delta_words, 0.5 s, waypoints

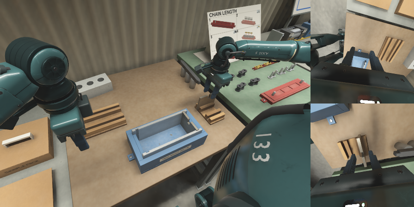R 249 470 517, 0 100 0, -43 0 90, 38. L -174 342 210, -1 100 -1, -44 0 90, 44. Base. Camera 572, 1 72 69, 100 -2 0

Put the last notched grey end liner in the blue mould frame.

R down 18 close 14 L right 0 B500500500
